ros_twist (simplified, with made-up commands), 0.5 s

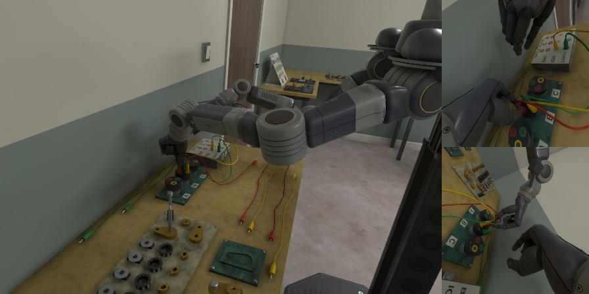R 667 18 958, 57 19 -80, 13 94 32, 8, tips 15 30 124, 15 63 126, 7 43 74, -10 40 66, -22 39 59. L 662 144 893, -3 -6 -100, -76 65 -2, 0, tips 15 -37 124, 16 -55 125, 6 -45 64, -10 -42 57, -21 -41 52. Base. Camera 268 914 1333, 28 -87 -40, -94 -33 6

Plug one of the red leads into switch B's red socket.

right_twist: {linear: {x: 0.001, y: 0.000, z: -0.001}, angular: {x: 0.00, y: 0.00, z: 0.00}}
right_gripper: {position: 0.008}
right_thumb: {thumb_x: 0.000, thumb_y: 0.000, thumb_z: 0.000}
right_index: {index_x: 0.000, index_y: 0.000, index_z: 0.000}
right_middle: {middle_x: 0.000, middle_y: 0.000, middle_z: 0.000}
right_ring: {ring_x: 0.000, ring_y: 0.000, ring_z: 0.000}
right_little: {little_x: 0.000, little_y: 0.000, little_z: 0.000}
left_twist: {linear: {x: 0.007, y: -0.004, z: 0.018}, angular: {x: 0.00, y: 0.00, z: 0.00}}
left_gripper: {position: 0.001}
left_thumb: {thumb_x: 0.000, thumb_y: 0.000, thumb_z: 0.000}
left_index: {index_x: 0.000, index_y: 0.000, index_z: 0.000}
left_middle: {middle_x: 0.000, middle_y: 0.000, middle_z: 0.000}
left_ring: {ring_x: 0.000, ring_y: 0.000, ring_z: 0.000}
left_little: {little_x: 0.000, little_y: 0.000, little_z: 0.000}
cmd_vel: {linear: {x: 0.000, y: 0.000}, angular: {z: 0.000}}
